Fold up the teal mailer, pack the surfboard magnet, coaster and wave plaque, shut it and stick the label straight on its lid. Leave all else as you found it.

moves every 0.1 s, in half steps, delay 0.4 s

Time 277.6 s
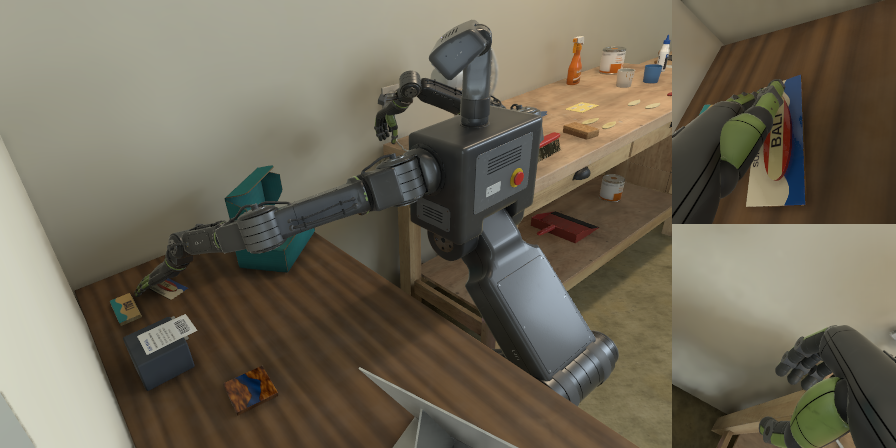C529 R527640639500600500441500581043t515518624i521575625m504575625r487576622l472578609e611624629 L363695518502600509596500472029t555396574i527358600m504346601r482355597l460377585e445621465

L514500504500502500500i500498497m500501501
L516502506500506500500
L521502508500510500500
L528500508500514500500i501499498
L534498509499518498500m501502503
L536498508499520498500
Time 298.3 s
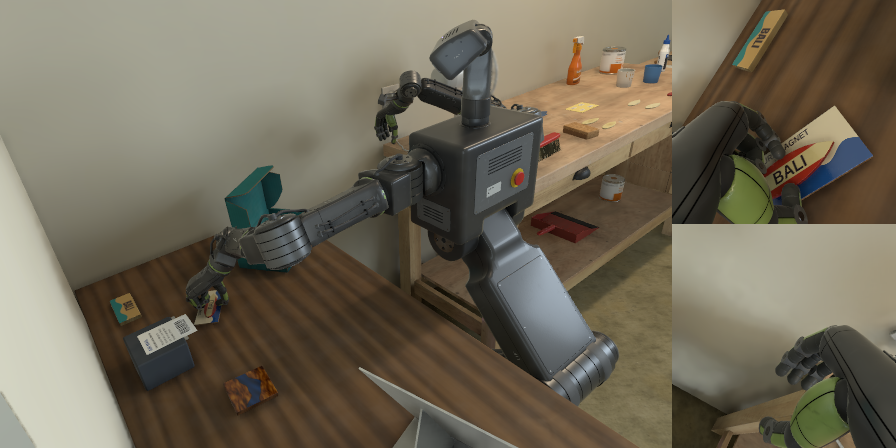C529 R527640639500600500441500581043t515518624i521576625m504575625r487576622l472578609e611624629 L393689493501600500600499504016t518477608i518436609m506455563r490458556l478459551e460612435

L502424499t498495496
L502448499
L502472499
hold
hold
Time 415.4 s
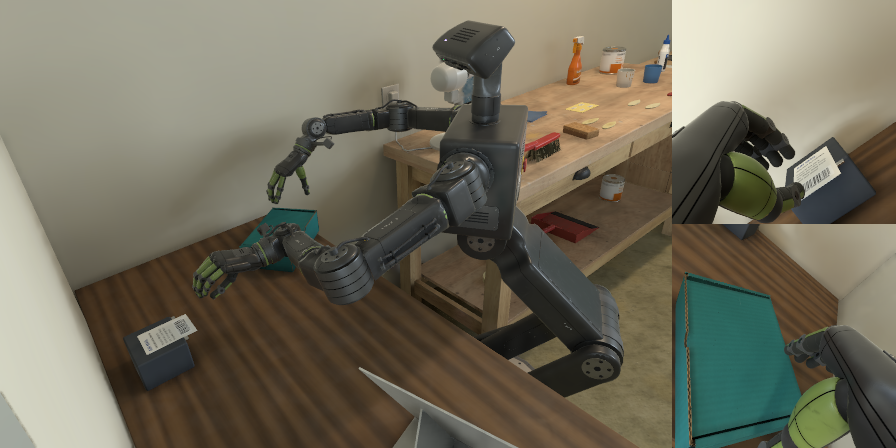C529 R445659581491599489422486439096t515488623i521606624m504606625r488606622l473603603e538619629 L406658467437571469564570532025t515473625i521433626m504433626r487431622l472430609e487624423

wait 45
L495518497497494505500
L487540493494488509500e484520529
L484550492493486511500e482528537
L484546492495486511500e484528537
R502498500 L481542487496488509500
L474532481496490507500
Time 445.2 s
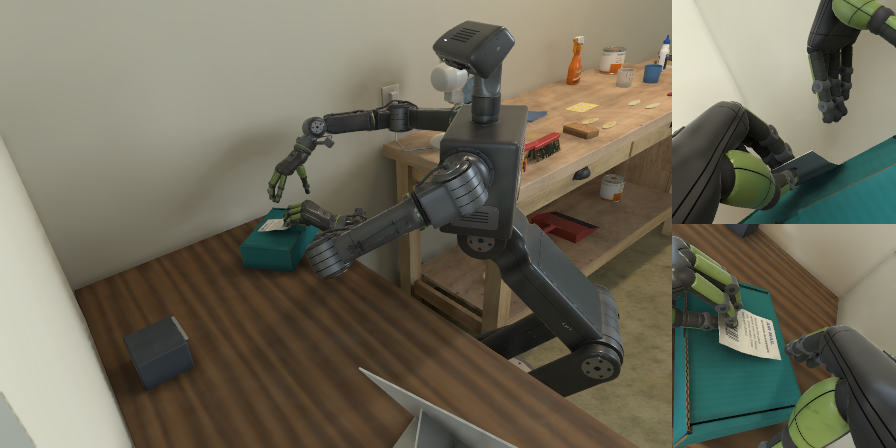C529 R446660584491599489422486438096t515488623i521606624m504606625r488606622l473603603e539620629 L446666558413541529540591492000t515458623i521447624m504445624r488448621l472446609e478646471

hold
hold
hold
hold
hold
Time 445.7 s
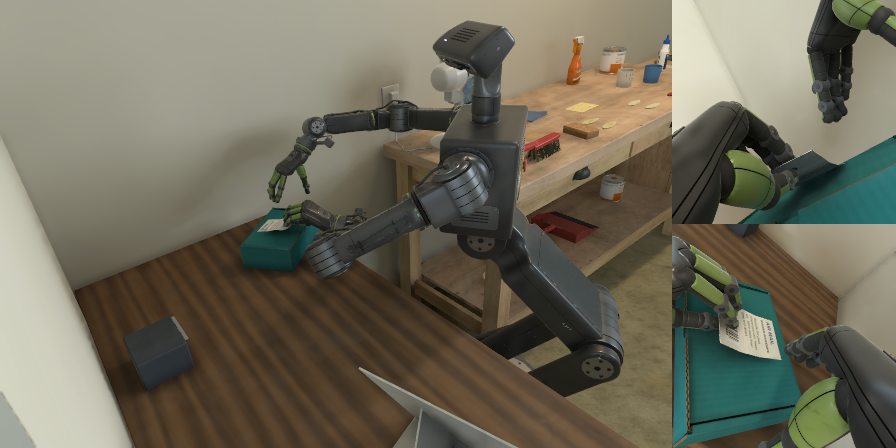C529 R446660584491599489422486438096t515488623i521606624m504606625r488606622l473603603e539620629 L446666558413541529540591492000t515458623i521447625m504445624r488448621l472446609e478646471

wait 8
L502498500500498500500
L503498503498496501500
L505498505498494501500
L503498505498494500500
L501498502
R502498499
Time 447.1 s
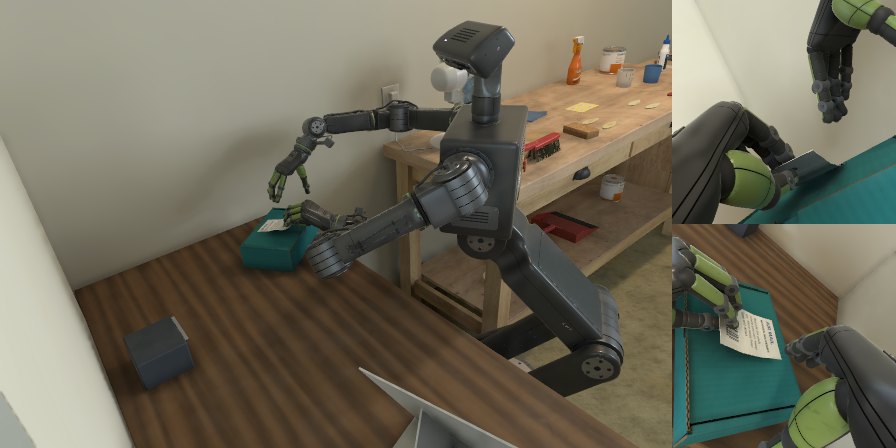C529 R446660584491599489422486438096t515488623i521606624m504606625r488606622l473603603e539620629 L446666558413541528540591492000t515458623i521447625m504445624r488448621l472446609e478646471

hold
hold
hold
hold
hold
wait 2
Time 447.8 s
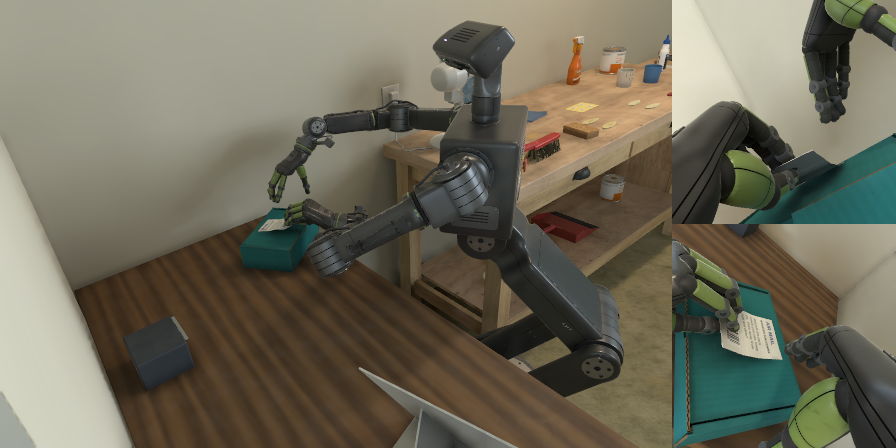C529 R446660584491599489422486438096t515488623i521606624m504606625r488606622l473603603e539620629 L447666559412541525541591492000t515458623i521447625m504445624r488448621l472446609e478647474

Li500506497m500503498
hold
hold
hold
hold
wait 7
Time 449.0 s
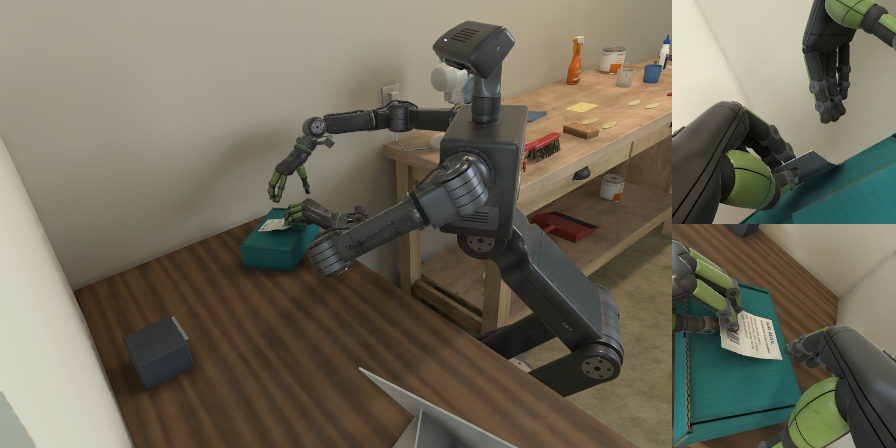C529 R446660584491599489422486438096t515488623i521606624m504606625r488606622l473603603e539620629 L447666559412541525541591492000t515458623i522447624m504445624r488448621l472446609e478646474

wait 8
R489500477506500493500
R477502455512500485500
R469504443515498481500
R471506445515498481500e439472424
R477516453513500483500
R480522464511500488500
R490528481508500494500
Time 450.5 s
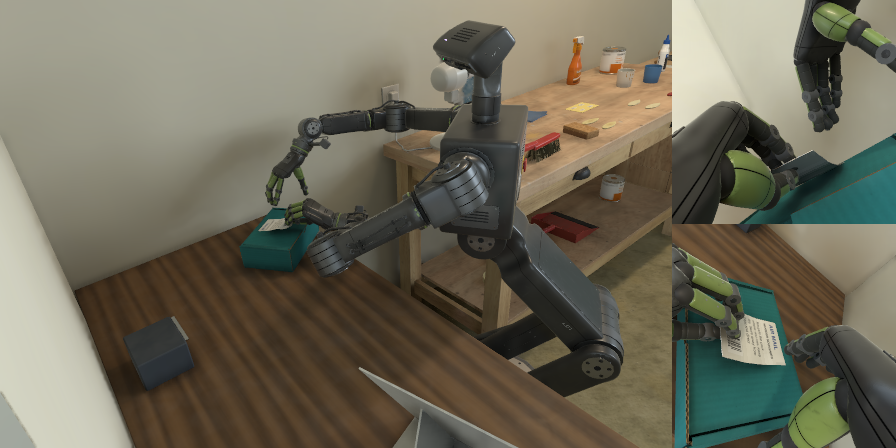C529 R443660580497600493422493438096t515488623i521606624m504606625r488606622l473603603e534618624 L447666559412541525540591492000t515458623i522447624m504445624r488448621l472446609e478646474

R500524494
R504514501
hold
hold
hold
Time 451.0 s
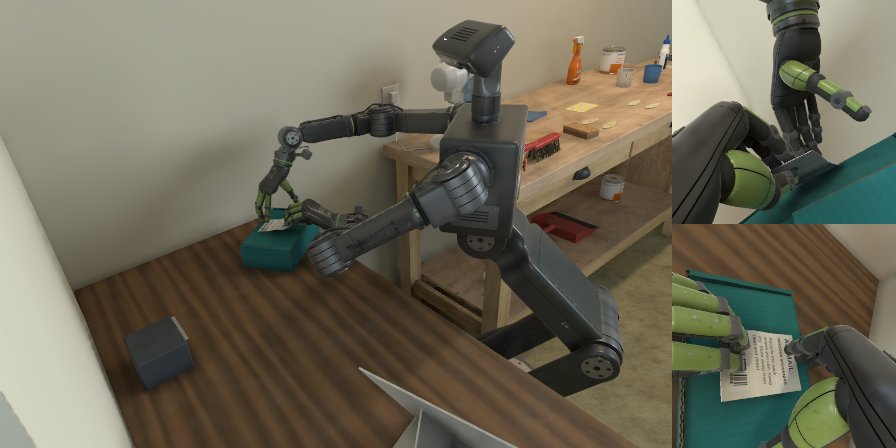C529 R438666569510599504423511437096t515488623i521606624m504606625r488606622l473603603e522615607 L446666558412541525541591492000t515458623i522447624m504445624r488448621l472446609e479646474

hold
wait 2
R502498499
R502502499
R504506499
R504506501
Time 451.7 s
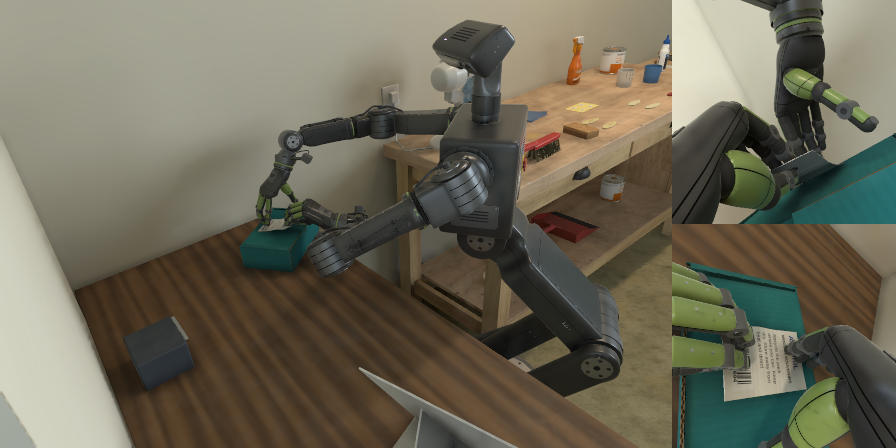C529 R438668569510599504423511438096t515488623i521606624m504606625r488606622l473603603e522616607 L446666559412541525541591492000t515458623i522447624m504445624r488448621l472446609e479646474

R504506501
R504506501m500501501
R504508501
hold
Rm499501500
hold
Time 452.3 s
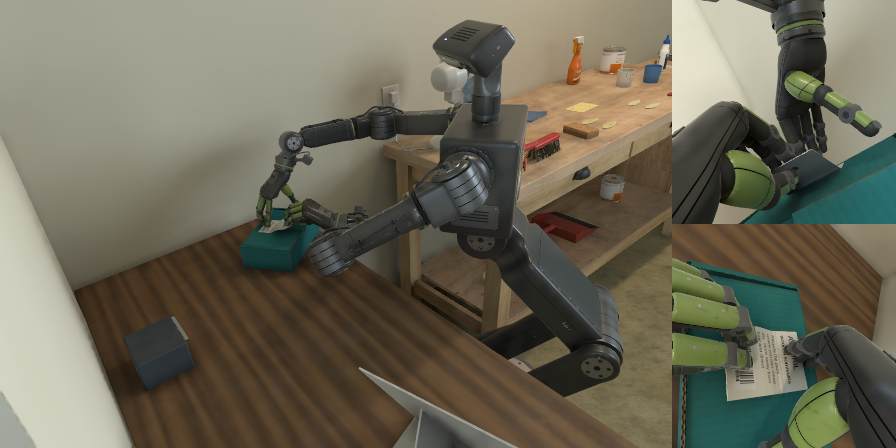C529 R438669569510599504423510437096t515488623i521606624m504606625r488606622l473603603e522616608 L446666559412541525541591492000t515458623i522447624m504445623r488448621l472446609e479646474

Rm499502500
hold
R503510503
hold
Rm499503501
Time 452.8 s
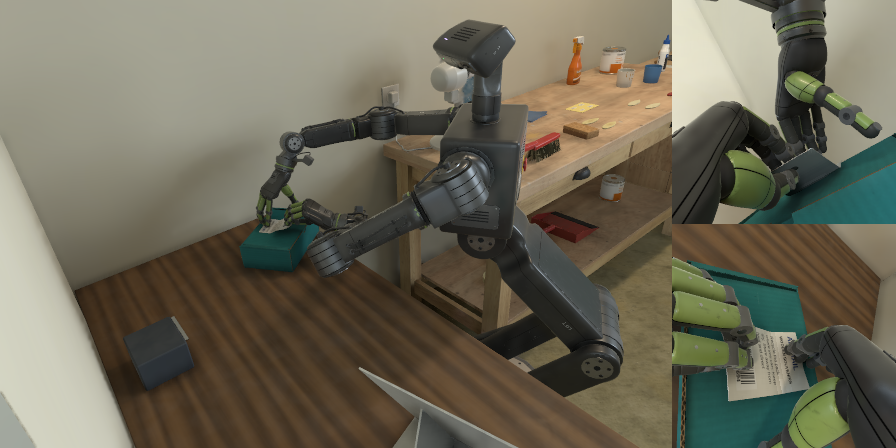C529 R438669569509600503423509437096t515488623i521606624m504605625r488606622l473603603e522617608 L446666559412541525541591492000t515458623i522447624m504446623r488448621l472446609e479646474

hold
hold
Li499507497
Rm498504500 L502496500t500496499i499503499m500501500
L502494500t500501500i500499500m500499500
L502492500t500502500i500497500m500497500r500497500l500497500
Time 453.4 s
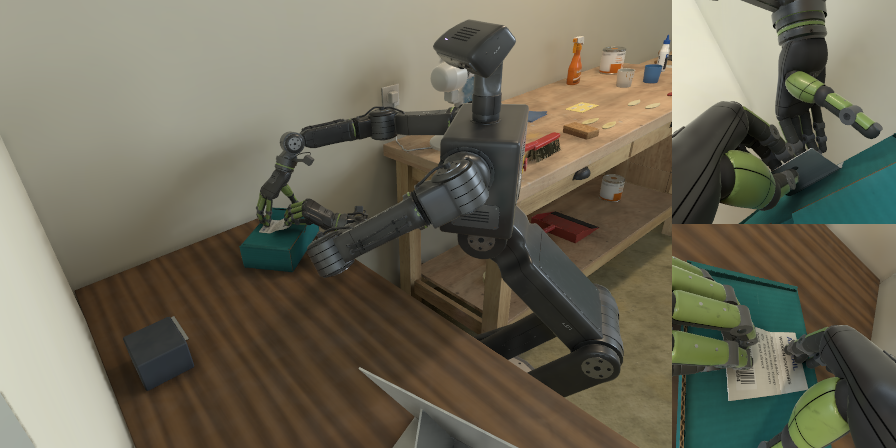C529 R438669569508600503423508437096t515488623i521606624m505605626r488606622l473603603e523617608 L446666559412541525541591492000t515458623i522447624m504446623r488448621l472446609e479646474

Rm498505500 L500492500t500504500i501495500m500495500r500495500l500495500
Lt500508500i500493501m500494501r500491501l499490500
L502494499t501509500i500494501r500492501l500493500
Rm498505499 Lt501509500i499496501m500497501r500494501l500493500
Lt501506500i499497500m500498501
Ll500498500
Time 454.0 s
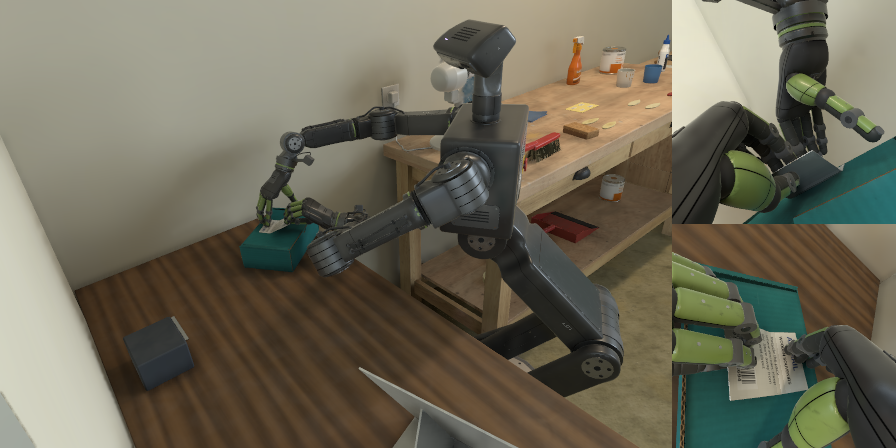C529 R438669569508600503423508437096t515488623i521606624m504605626r488606622l473603603e523617608 L446665559412541525540591492003t515461624i522444624m504443623r488445620l473444609e478646474

R504510501 Lt501501500i500499500
Lt501499500
R504512501 Lt501498500
Rm500502501 Lt501497500
Rm500501501 L504498499m500499500
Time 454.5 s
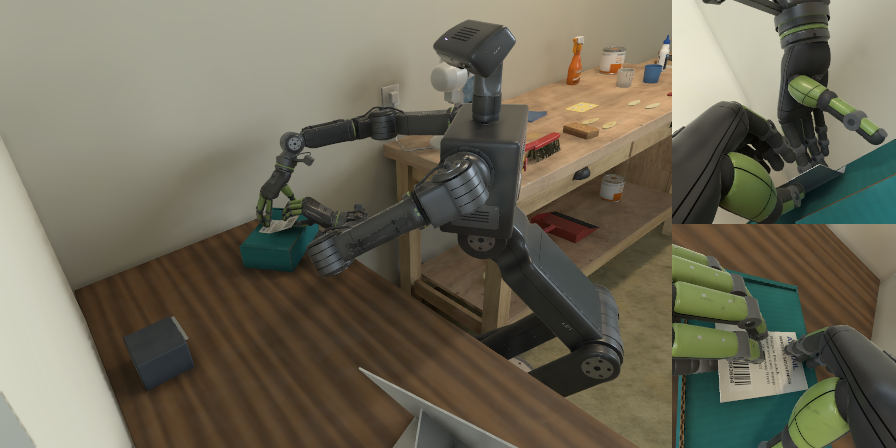C529 R438669569508600503423508437096t515488623i521606624m503608625r488606622l473603603e523617608 L446664559412541525540591492021t515473624i521437625m504438625r488437622l472434609e478646474

Lt500497500
L507498498t500497500
Rm500501501 L509498498t500497500
L511496497
Rm500501501 L514496495
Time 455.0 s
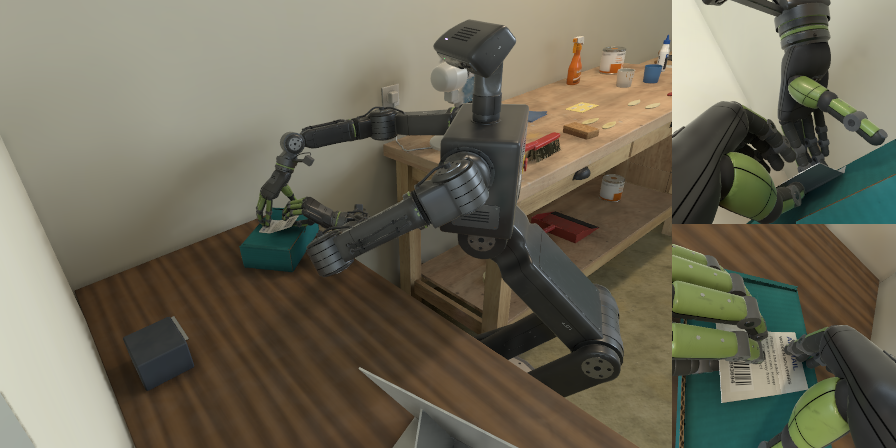C529 R438669569508600503422508437096t515488623i521606624m503608625r488606622l473603603e523617608 L447664559412541525540591492020t515472624i521437625m504437625r488437622l472434609e478646474

Rm500501501 L516498496t500499500
R506512501m500500501 L511498497
L511498497
Rm500499500 L514498495e505512495
L516498494e508518494
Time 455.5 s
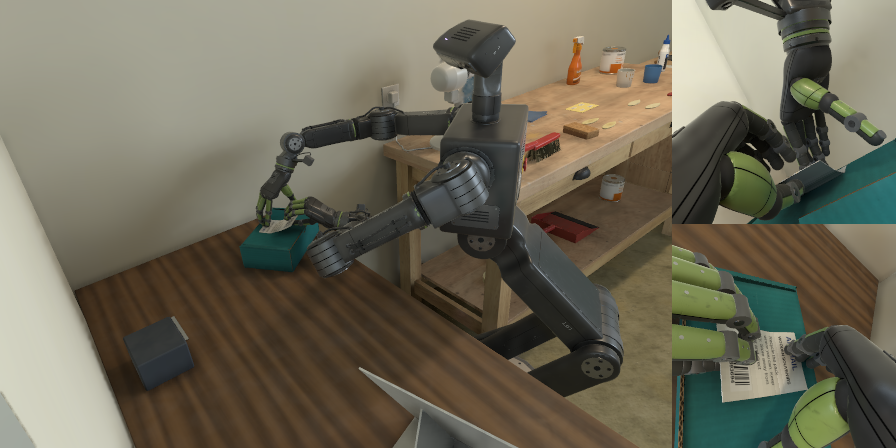C529 R438669569508600503422508437096t515488623i521606624m504608625r488606622l473603603e523617608 L449664558412541525540591492017t515469624i521437625m504437625r488437622l472434609e478646473

Rm500498501 L516498494e510518492
L518498494500500502500e510518492
L516498494e508514494
Rm500497501 L509498496
hold
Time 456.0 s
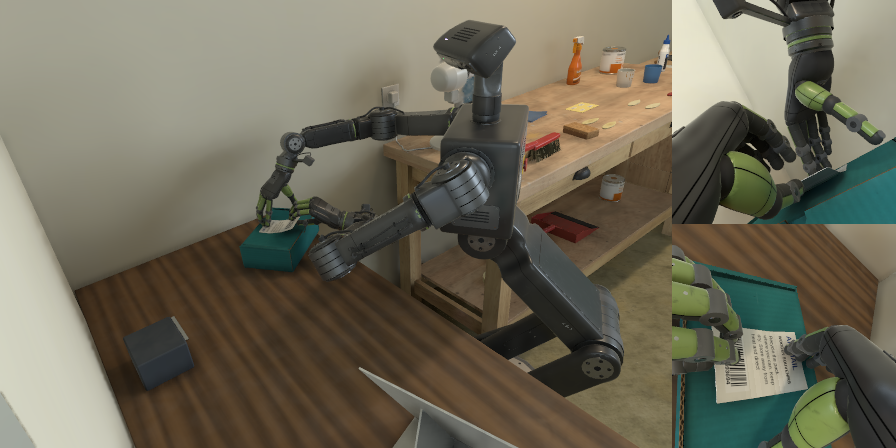C529 R438669569508600503422508437096t515488623i521606624m504608625r488606622l473603603e523617608 L452664557412541525541591492017t515469625i521437625m504437625r488437622l472434609e480649472

hold
hold
hold
Rm500496502 L501500502
hold
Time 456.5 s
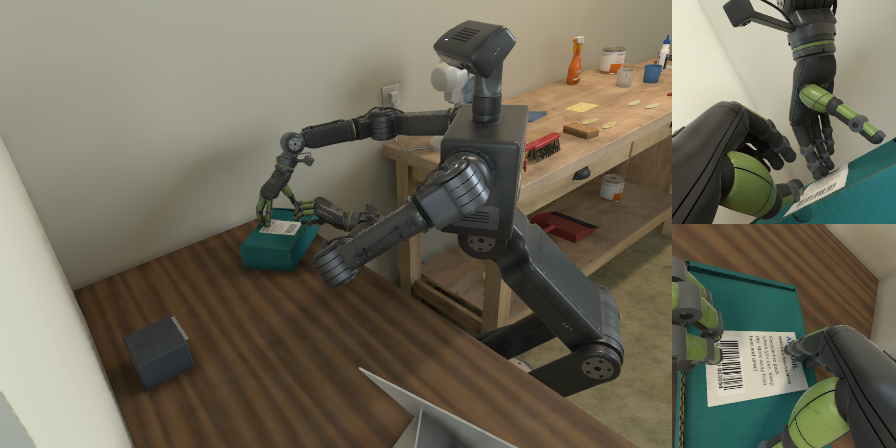C529 R438669569508600503422508437096t515488623i521606624m504608625r488606622l473603603e523617608 L455664556412541525540591492017t515469625i521437625m504437625r488437622l472434609e481651471

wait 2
L530498479497514497500e507510458
Rm500496501 L556502461493528494500e510508422
Rm500495501 L552518460492530490500e506496421
L530538471491526485500e502486436
L509560482489522479500e503486449
L494566492488518476500e499484463
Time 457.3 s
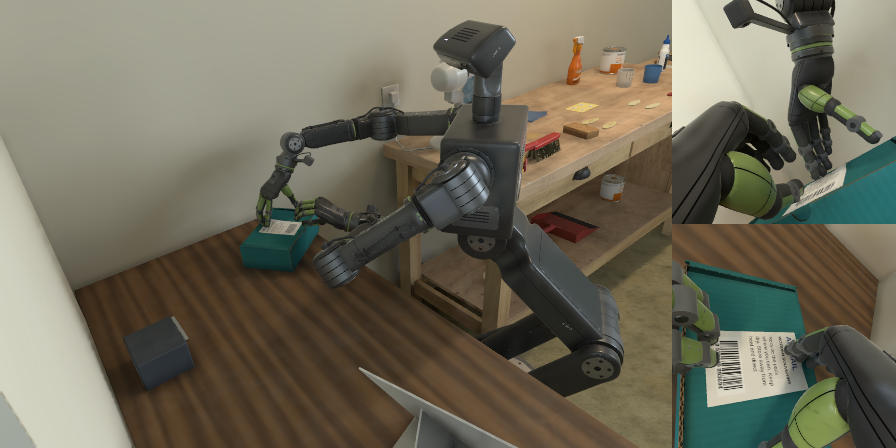C529 R437669569508600503422507437096t515488623i521606624m504607625r488606622l473603603e523617608 L459664554415543530541590487017t515469625i521437625m504437625r488437622l472434609e482653463

L481546501489510479500
L476520506489504485500
L482504506494500492500
Rm501495502
hold
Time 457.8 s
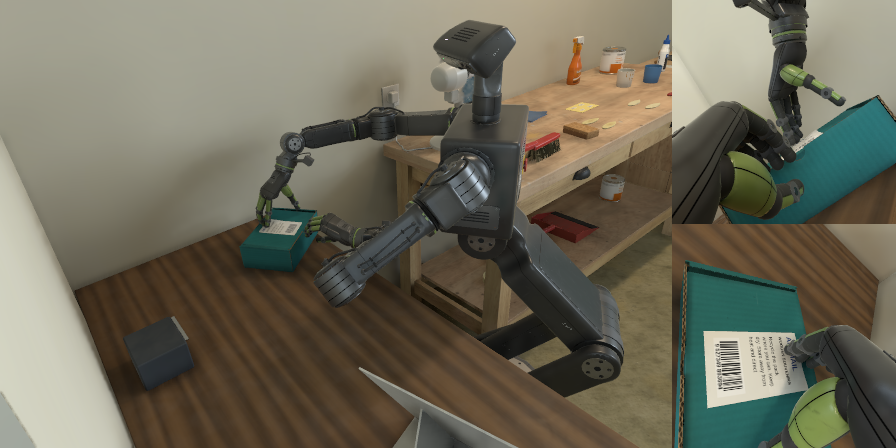C529 R437669569508600503422508437096t515488623i521606624m504607625r488606622l473603603e523617608 L464677548430557542550582471017t515469625i521437625m504437625r488437622l472434609e483650452

hold
Lm500499501
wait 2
R513514499m501494502
R528512495
R544512491
R551510488
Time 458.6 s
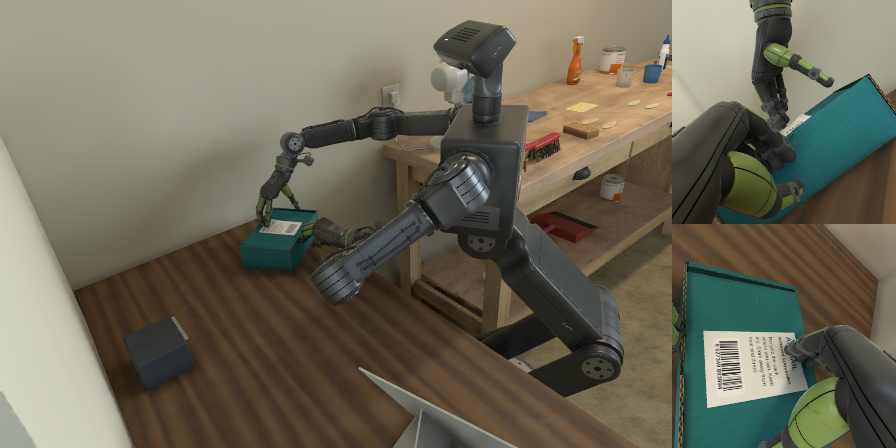C529 R437669569508600503422508438096t515488623i521606624m504607625r488606622l473603603e523617608 L461680549434564540555577467017t515469625i521437625m504437625r488437622l472434609e482648451

R551508486m502493501
R551508486
R549508488 Lm499498500
R549506488
R547506487
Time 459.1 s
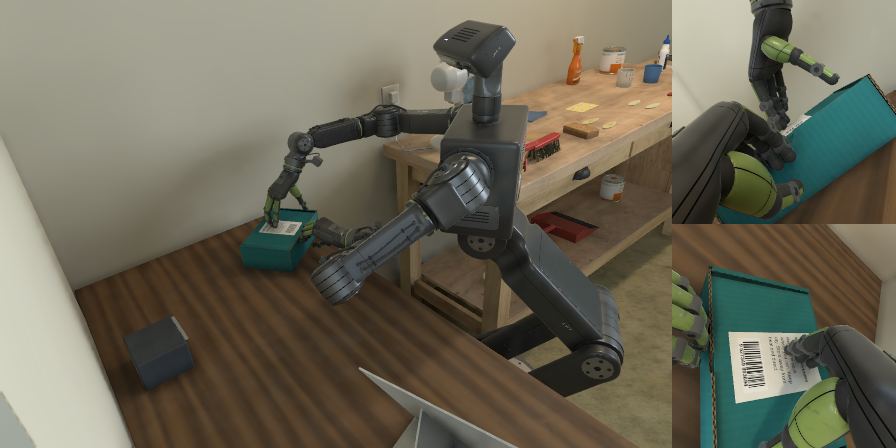C529 R445669567507600503422508438096t515488623i521606624m503606626r488606622l473603603e526617614 L461680549434564540555577467017t515469625i521437625m504438625r488437622l472434609e482648451

R547506485m501498501 Lm500498501
R540506488
R526506494m501499500
Rm501499500 Lm500498501
Rm501500500
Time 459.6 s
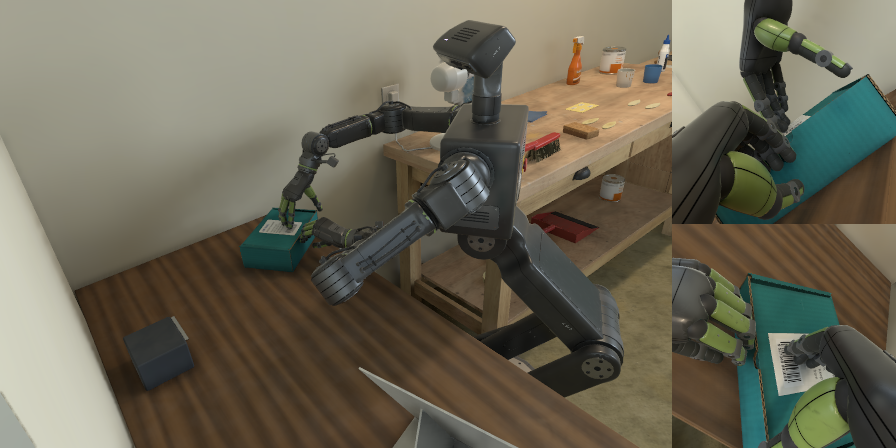C529 R456669564508600503422508438096t515488623i521606624m504603626r488606622l473603603e532617622 L461680549435564540555577467017t515469625i521437625m504437625r488437622l472434609e482648451

hold
Rm501501500
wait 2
R502498499500500498500m501501500
Rm501502501 Lm500497500
R502496499
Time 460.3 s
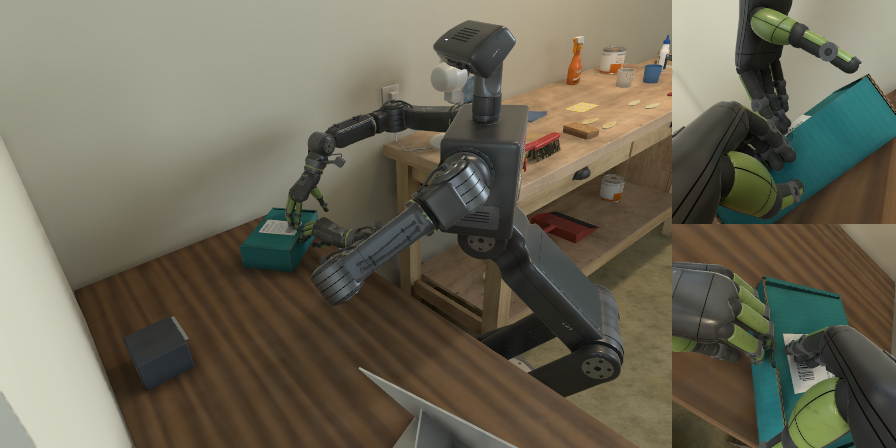C529 R460670562509600503422509438096t515488623i521606624m504605625r488606622l473603603e534617624 L461680549434564540555577467017t515469625i521437625m504437625r488437622l472434609e482648451

R504492501500500498500m499501500
R504490501
R502488500 Lm500499501
R502488500 Lm500500501
R502488500
R502488499
R502488499
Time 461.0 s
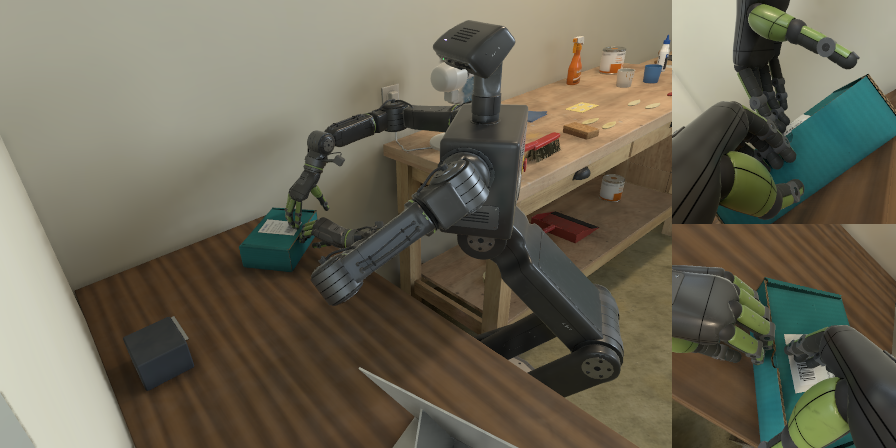C529 R461668562510599504422510438096t515488623i521606624m504606626r488606622l473603603e533616624 L461680549435564540555577467018t515469625i521437625m504435625r488437622l472434609e482648451

Lm501501499
R502496500
Lm500501499
hold
hold
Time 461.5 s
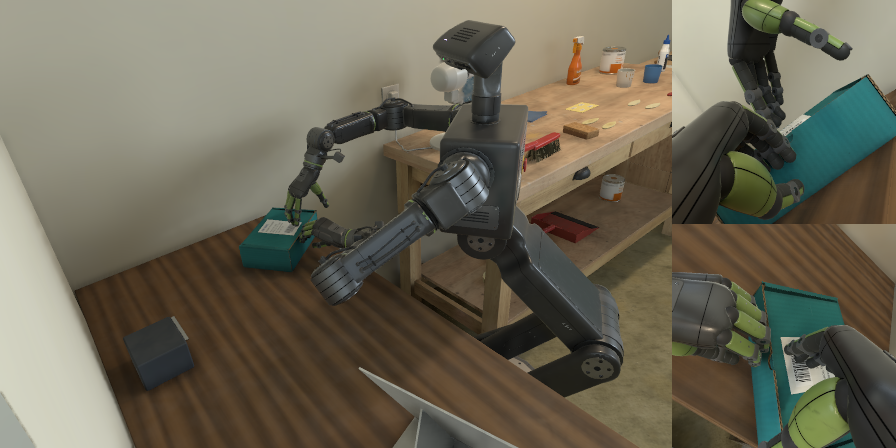C529 R461666562510599504422510438096t515488623i521606624m504606625r488606622l473603603e533615624 L461680549435564540555577467018t515469625i521437625m504435626r488437622l472434609e482648451

hold
R502498500
R501498502
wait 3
R502508499
R502516499
R502518500
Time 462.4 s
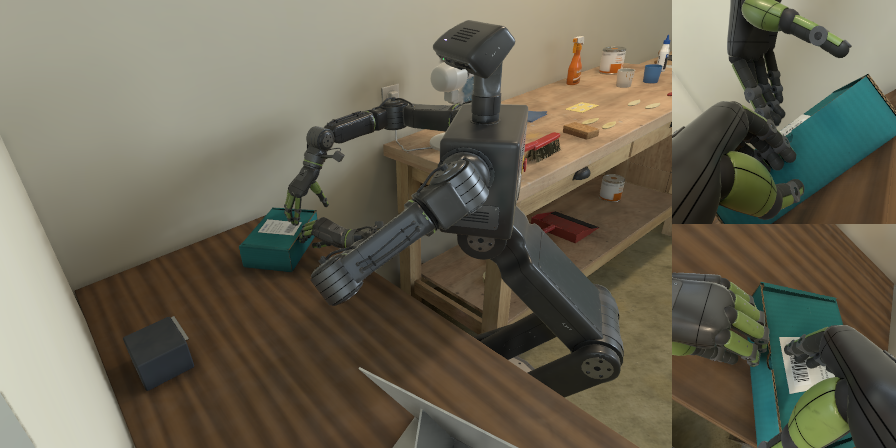C529 R461666563510599504422510438096t515488623i521606624m504606625r488606622l473603603e533615624 L461680549435564540555577467017t515469625i521437625m504437625r488437622l472434609e482648451

R502512500
R504510501
R504508499
R504508501
hold
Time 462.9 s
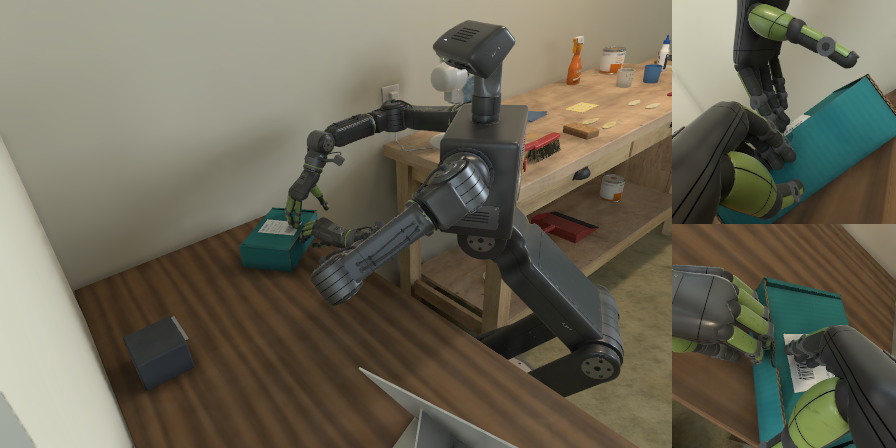C529 R460669563510599504422510438096t515488623i521606624m504606625r488606622l473603603e533617624 L461680549435564540555577467017t515469625i521437625m504437625r488437622l472434609e482648451

hold
hold
hold
hold
R502508500
R502510500m500501501
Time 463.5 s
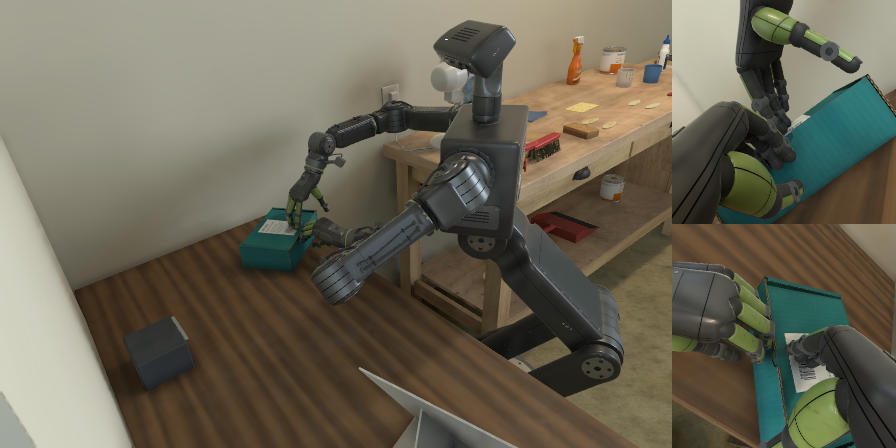C529 R460670562508600503422508438096t515488623i521606624m504606625r488606622l473603603e534618624 L461680549435564540555577467017t515469625i521437625m504437625r488437622l472434609e482648451

R504510501
hold
Rm500502500
hold
Rm500503500
hold
Rm500503501
hold
R504508501
R504504501m500504500
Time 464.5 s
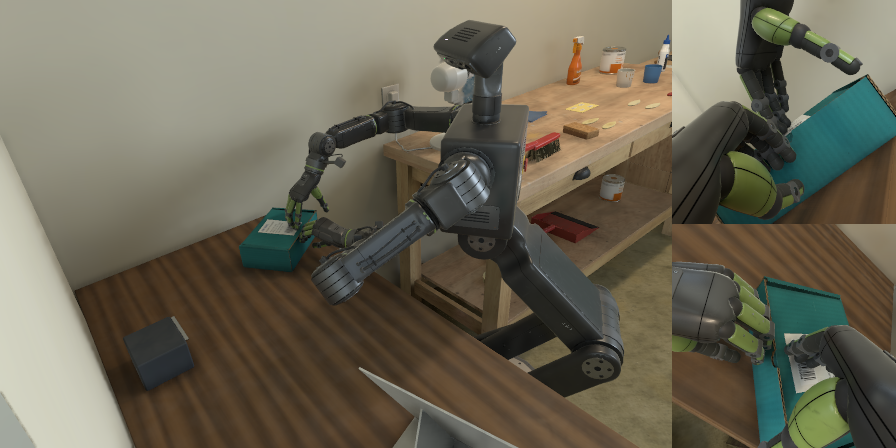C529 R460670562508600503422508438096t515488623i521606624m504605625r488606622l473603603e534618624 L461680549435564540555577467017t515469625i521437625m504437625r488437622l472434609e482648451

R504502501
R502500499
R502496499
R502494499
R502490500
R502486500m500498500
R502486500
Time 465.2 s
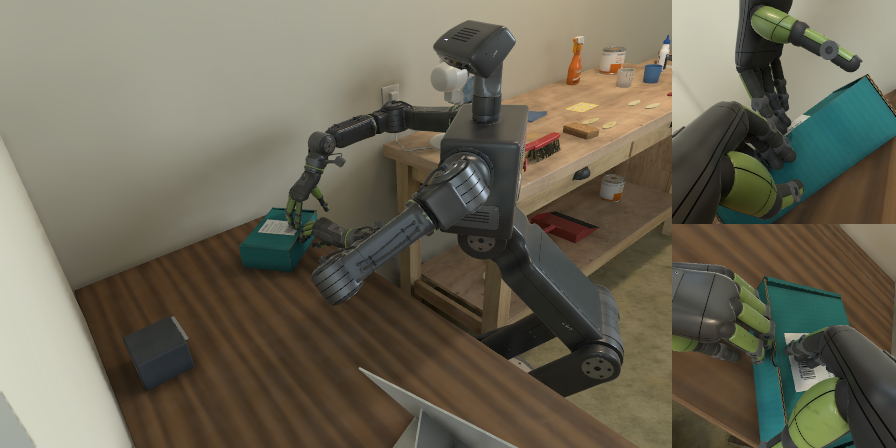C529 R461669563509600503422509438096t515488623i521606624m504607626r488606622l473603603e534618624 L461680549435564540555577467017t515469625i521437625m504437625r488437622l472434609e482648451

R502486499
Rm500499500
Rm500499500
hold
hold
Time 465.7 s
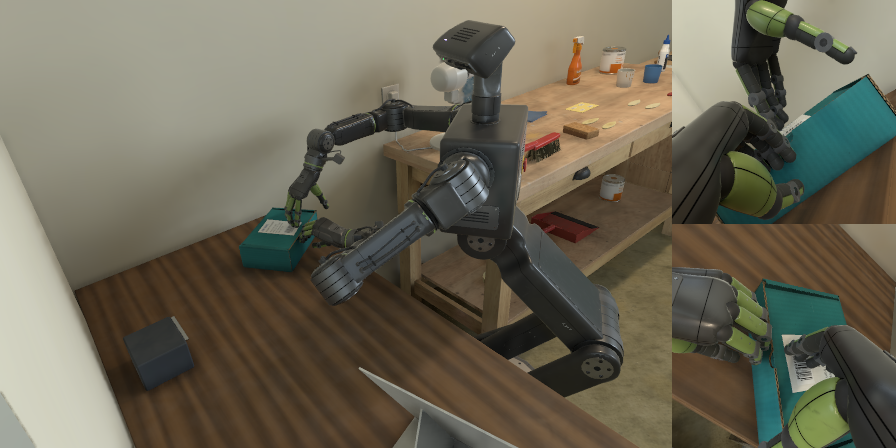C529 R461667563510599504422510438096t515488623i521606624m504607625r488606622l473603603e533616624 L461680549435564540555577467017t515469625i521437625m504437625r488437622l472434609e482648451

R503462503 L513472466496496491500t500508499i500492500m500492500r500491500l500492500
R505430505e501460504 L519444433491490479500t500516499i500484500m500484500r500486500l500487500
R506432508 L510430430488484468500t500515500r500486500l500487500
R507458512 L494430443484480459500l500492500
R505480512 L486426451481478454500r500496500l500496500e479428484
L485420455480478456500e479422495
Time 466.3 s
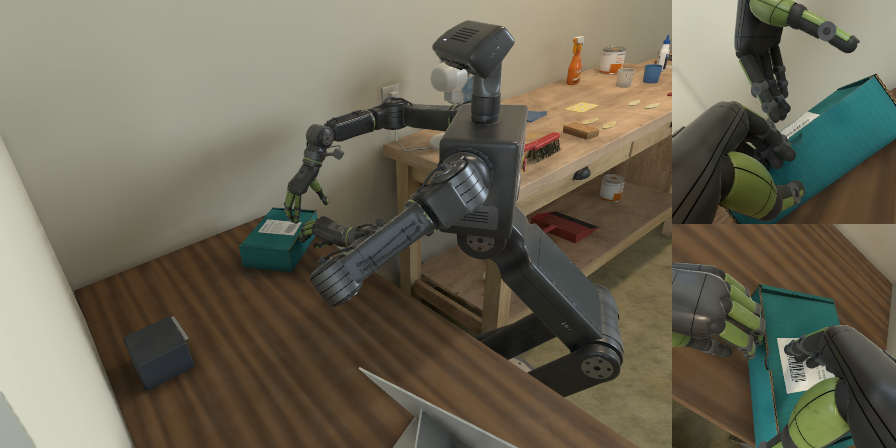C529 R460661563510599503422510438096t515488623i521606624m504606625r488606622l473603603e533615624 L462676544437568537560573467025t515473624i521433625m504433625r488432622l472430609e482647449

L486408457482480458500e483422496
L490400460485482463500e486424498
L495416472489486472500
L498442483490492481500
L502470492494496490500
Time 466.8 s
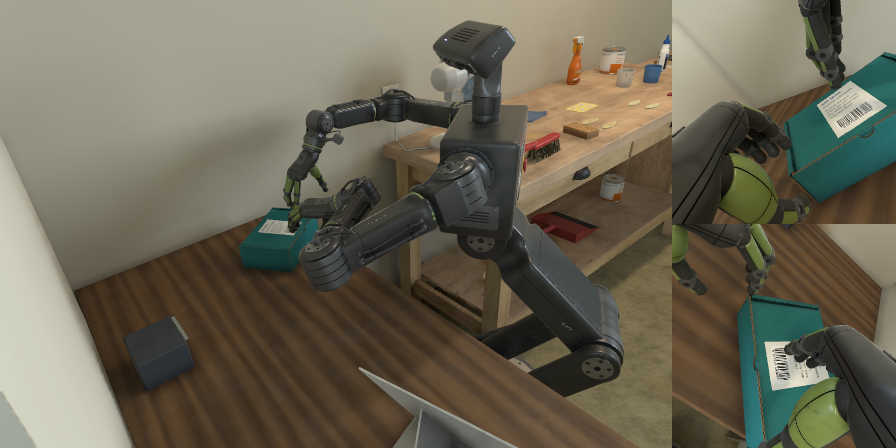C529 R461654565510599504422510438096t515488623i521606624m504606625r488606622l473603603e535609626 L460655527466593513589536473049t515485625i521421625m504421625r488421622l472419609e478625440

hold
hold
L502500500500500500500
R502496500 L502498500
R502488500e499490498 L502490500e500490498
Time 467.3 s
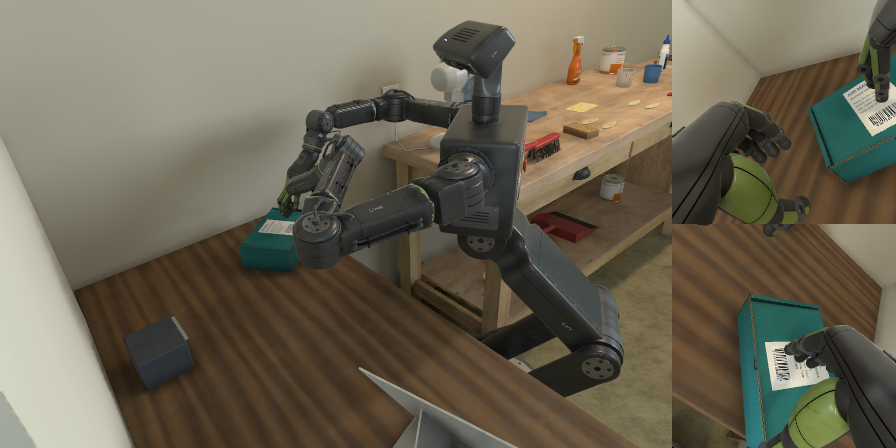C529 R461654565510599504422510438096t515488623i521606624m504606625r488606622l473603603e535609626 L460642522480598505595521478049t515485625i521421625m504421625r488421622l472419609e476616440

R502474500e499476498 L502474500e500476500
R502460500e499464498 L502458500e500464500
R504450501e499458498 L504448501e500458502
R502444500e499452498 L504446501e500452502
R502450500e499454498 L502452500e500454500
R502460500e499462498 L502460500e500462498
